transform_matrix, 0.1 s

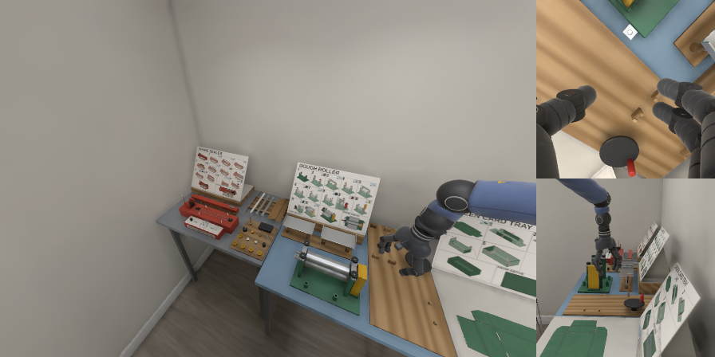R 714 -252 165, 7 8 -99, 76 64 11, 67, tips 0 -45 176, 15 45 178, -15 44 178. Base. Camera 138 30 830, 75 35 -56, 42 -91 -1
matrix: -0.647 0.759 0.070 0.714 0.762 0.642 0.081 -0.252 0.017 0.105 -0.994 0.165; gripper: 0.067; thumb: 0.000 -0.045 0.176; index: 0.015 0.045 0.178; middle: -0.015 0.044 0.178
base: 0.000 0.000 0.000

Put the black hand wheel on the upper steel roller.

matrix: -0.754 0.617 0.224 0.744 0.623 0.780 -0.053 -0.278 -0.208 0.100 -0.973 0.160; gripper: 0.068; thumb: 0.000 -0.046 0.176; middle: -0.015 0.043 0.178
base: 0.000 0.000 0.001
